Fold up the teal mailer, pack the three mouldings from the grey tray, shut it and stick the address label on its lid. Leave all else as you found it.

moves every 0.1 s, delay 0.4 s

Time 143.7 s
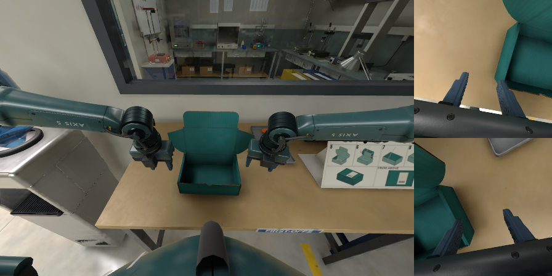C540 R545601335504597523596502472069e606527292 L455596328501598518600499497050e390518296 E502540

R533504531498534502500
R526504539498538502500
R523503545498541502500
R521504548498541502500
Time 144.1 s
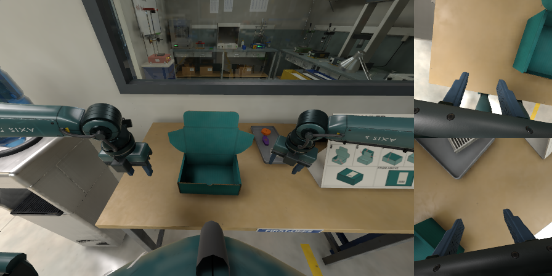C540 R567602337509598518581503442069e617528280 L443593320501599514600500497050e377519282 E502540

R519504548499540502500
R517504544499536502500
R515503538499531502500
R513503534499527502500
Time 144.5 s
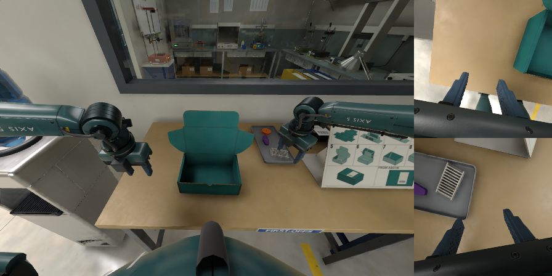C540 R578603354513599508536503407069e612529287 L443592320500599514600500497050e377518282 E502540

R509502526500521501500
R504501512
R501500503
hold
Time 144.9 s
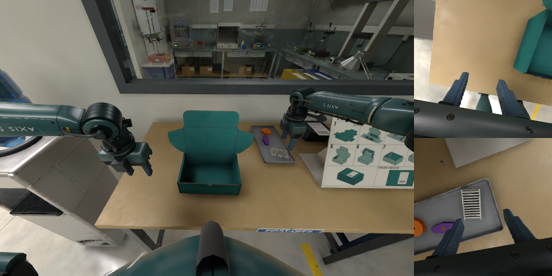C540 R585604372511599498485500401069e598534300 L443592320500599514600500497050e377518282 E502540

R500500501500500500500
hold
hold
R499518501
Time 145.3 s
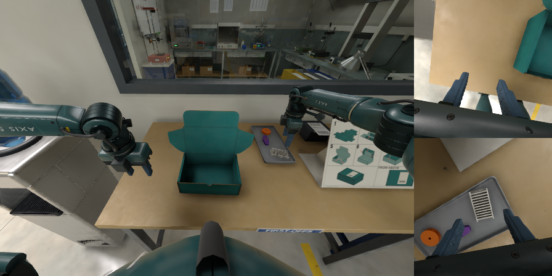C540 R587605377510599497471500404069e590537305 L443592320500599514600500497050e377518282 E502540

R498535503
R498540504
R499535504
R500530502
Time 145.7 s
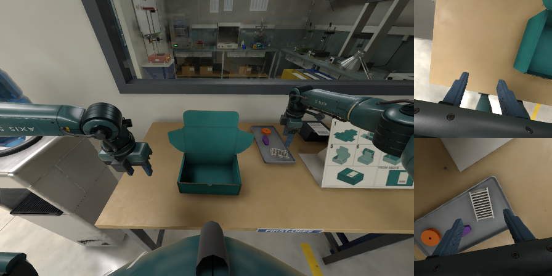C540 R587605377510599497471500404069e590537305 L443592320500599514600500497050e377518282 E502540

R500525500
R500515500
hold
R500500500
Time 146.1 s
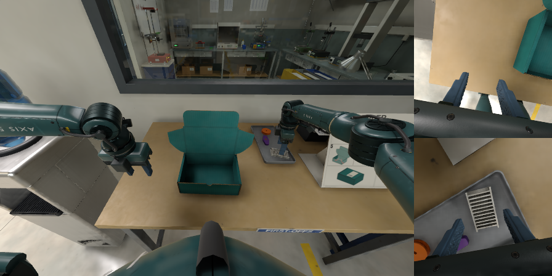C540 R586622379509599496471499404069e585546307 L443592320500599514600500497050e377518282 E502540

hold
R500500500500500499493
hold
R500500500500500500493
hold
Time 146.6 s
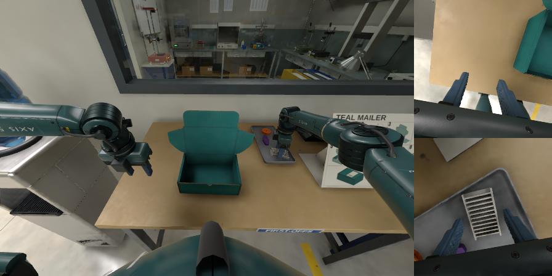C540 R586627378509600497471499404069e582551308 L443592320500599514600500497050e377518282 E502540

R500500500500500500493
hold
R500500500500500500493
hold
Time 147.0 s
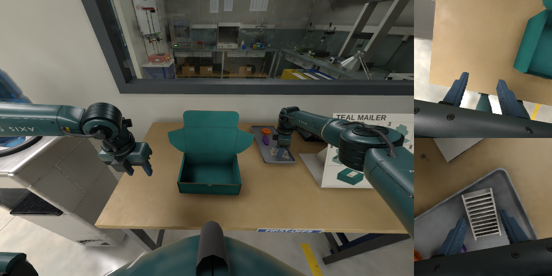C540 R586627378510599497471500404058e582551308 L443592320500599514600500497050e377518282 E502540

R500500500500500500493
hold
hold
hold
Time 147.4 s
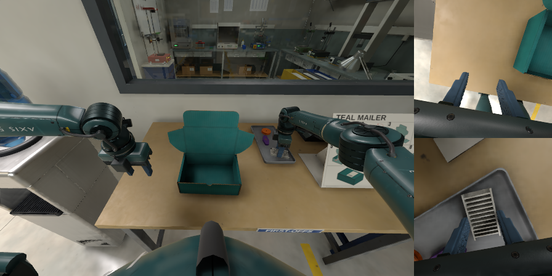C540 R586627378510599497471500404047e582551308 L443592320500599514600500497050e377518282 E502540

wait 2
R500478500
R499456500
R498451494500496501500e523465492
R495463485500490501500
R491476475500481500500
R487488465499472500500
R485493459499467500500
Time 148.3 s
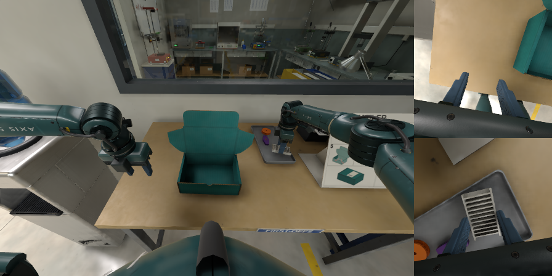C540 R586618379510599497471500404047e586545307 L443593320500599514600500497050e377518282 E502540

R483495456499465501500
R483495456499465501500
R483495456500464500500
R481495457500464500500e519494476
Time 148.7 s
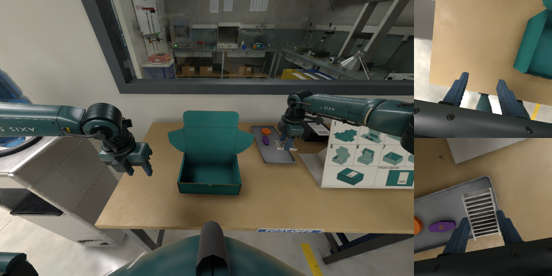C540 R582606369511599500498501400047e600534299 L443593320500599514600500497050e377518282 E502540

R479496460499465500500e514495481
R475497468499468500500e507497490
R469497478499472500500
R460498491499478500500
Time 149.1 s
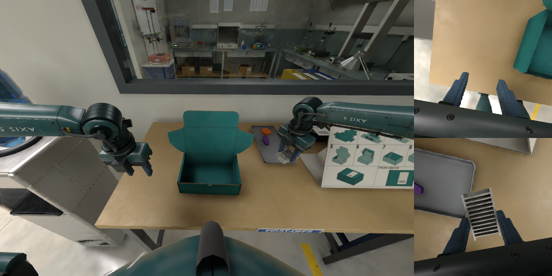C540 R575604349509599506549501413047e613530286 L443593320500599514600500497050e377518282 E502540

R453499502500482500500
R449500509500485500500
R449500511500486501500e465496533
R449500512500486501500
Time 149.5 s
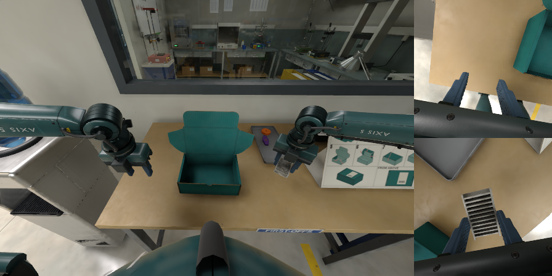C540 R564602335506599509583500445047e616529282 L443593320500599514600500497050e377519282 E502540

R448500513500486500500
R448500512500486500500
R449500512501485501500
R457507510501488501500
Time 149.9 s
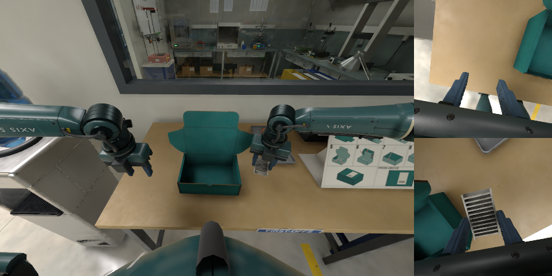C540 R540602338503599510595500470047e600527298 L443593320500599514600500497050e377518282 E502540

R468516508500491500500
R483528506500495500500
R494538503e490518505
R500539501e494517503
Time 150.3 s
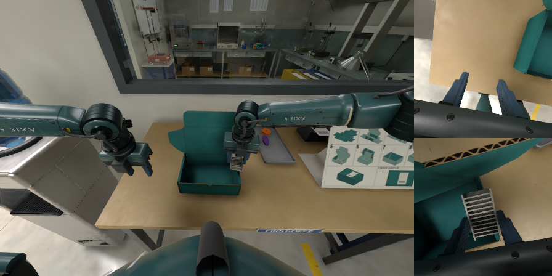C540 R520602343501599510599500488047e586528306 L443593320500599514600500497050e378518282 E502540

R501534501
R501528501
R501524500
R500515500
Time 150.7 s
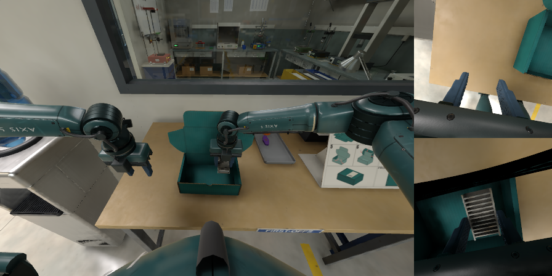C540 R511616345501600510600500497047e576536311 L443593320500599514600500497050e377518282 E502540

hold
hold
hold
R500501500500500500511
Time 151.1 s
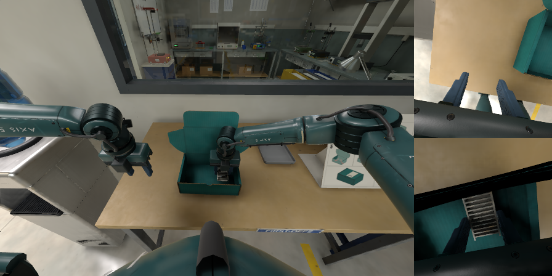C540 R512627345500599510600500497047e574542311 L443593320500599514600500497050e377518282 E502540

hold
hold
hold
hold
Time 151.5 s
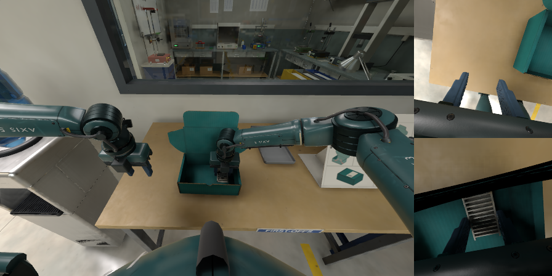C540 R511627345500599510600500497048e574542311 L443593320500599514600500497050e377519282 E502540

hold
R500492500
R500473499
R500456498
R500450498
R505455497500501500516
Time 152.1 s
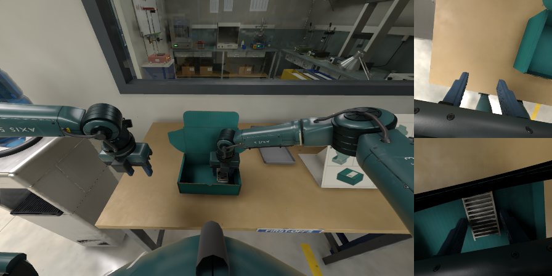C540 R511628345500599510600500497058e574542311 L443593320500599514600500497050e377519282 E502540

R515466492500503500500
R528479487501506500500
R538490483501509500500
R543496480501510500500e537492478
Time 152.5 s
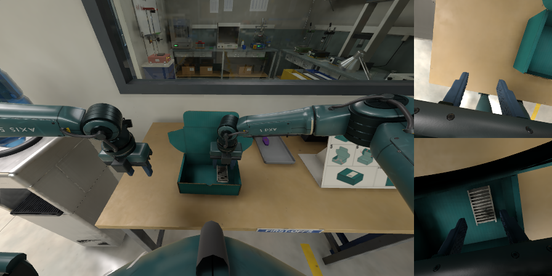C540 R512612345500599510600500497058e577534310 L443593320500599514600500497050e377519282 E502540

R545498479500511499500e539493474
R545498479500511499500e537497472
R546498479501510499500e537499468
R546498479501510499500
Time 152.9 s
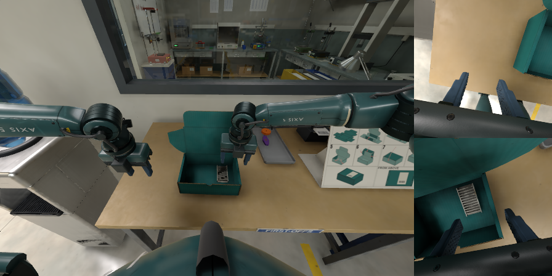C540 R523601340501599512599500488074e589527304 L443593320500599514600500497050e377519282 E502540

R545497480501511499500
R546498480500511499500
R546498479500511500500
R546498479501510500500
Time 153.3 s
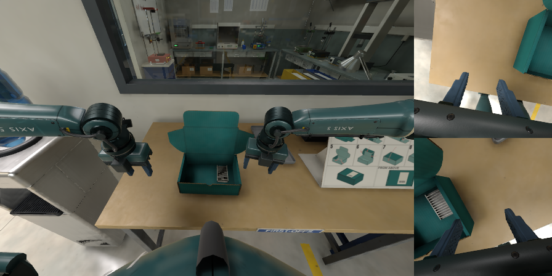C540 R543600331504599513596500473074e606525292 L443593320500599514600500497050e377518282 E502540

R546497479501510499500
R545497479501511499500
R545498479501511499500
R538498483500509499500
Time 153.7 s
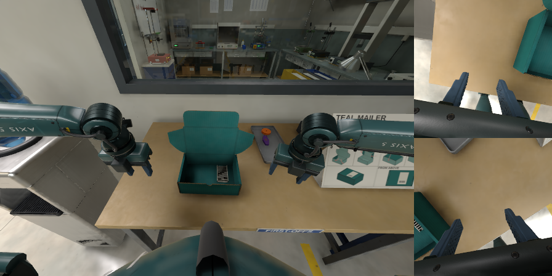C540 R563599322506599513590500457074e621528274 L443593320500599514600500497050e377518282 E502540

R520499491
hold
hold
hold
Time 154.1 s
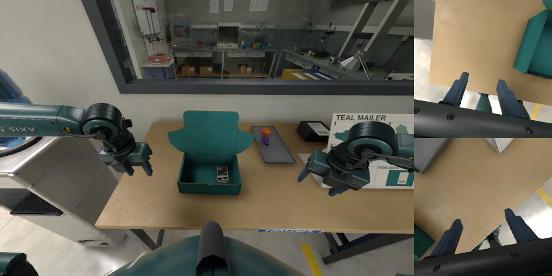C540 R583598313509599514582501443074e630536251 L443593320500599514600500497050e377518282 E502540

B500499502
B499498511
B499496525
R500500500 B498494539
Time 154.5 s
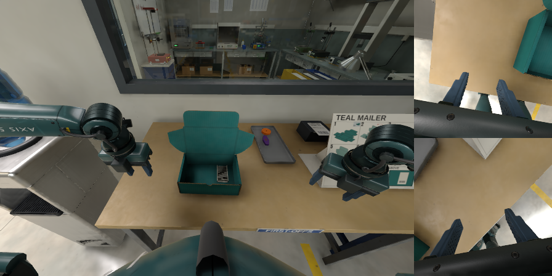C540 R588597311510599514580500440074e631538245 L443593320500599514600500497050e378518282 E502540

B498492552
B498490561
B498488568
B497488572
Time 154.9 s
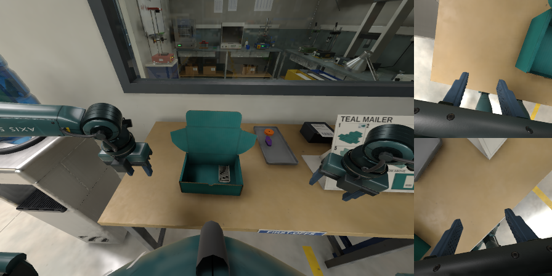C540 R588597311510599514580500440074e631538248 L443593320500599514600500497050e377518280 E502540

B497488572
B498489569
B498490563
B498491554
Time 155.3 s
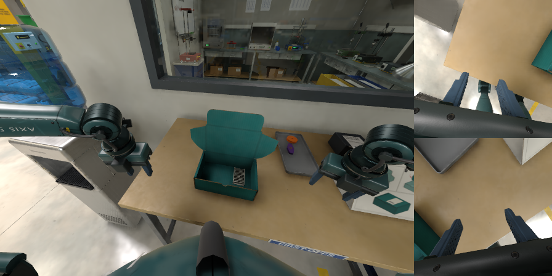C540 R588597311510599514580500440074e631537245 L443593320500599514600500497050e377518282 E502540

B498493543
B499495531
B499498515
hold
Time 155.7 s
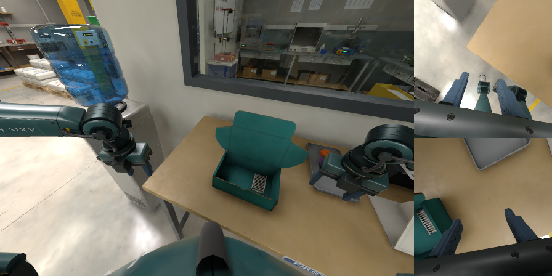C540 R588597311510599513580500440074e630537245 L443593320500599514600500497050e377518282 E502540

hold
hold
hold
R523500496501501499500
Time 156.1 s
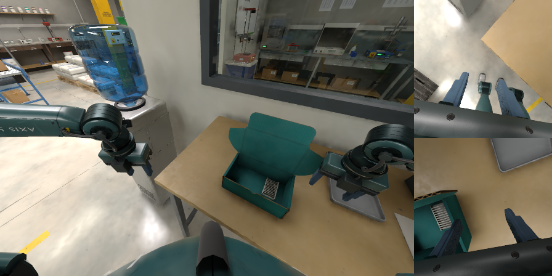C540 R588597311510599513580500440074e631537245 L443593320500599514600500497050e377518282 E502540

R545500492501503499500
R553501493501504499500
R551502500502503499500
R546503512502503498500
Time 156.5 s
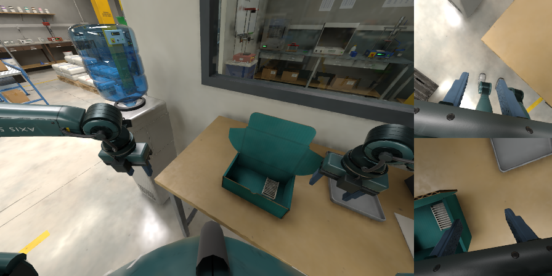C540 R589597311510598514580500441074e631539242 L443593320500599514600500497050e377518282 E502540

R542503523501503498500
R539505532501503498500
R537506538501503498500
R536506541501503498500
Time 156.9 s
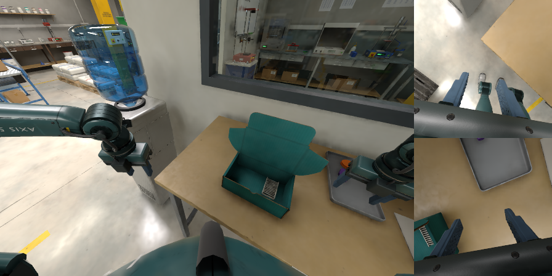C540 R608598309512598515578500437074e631543231 L443593320500599514600500497050e377518282 E502540

R536505542502503499500
R536505541502503499500e494489538
R536505542502502498500e491489543
R536505543502502498500e487490546
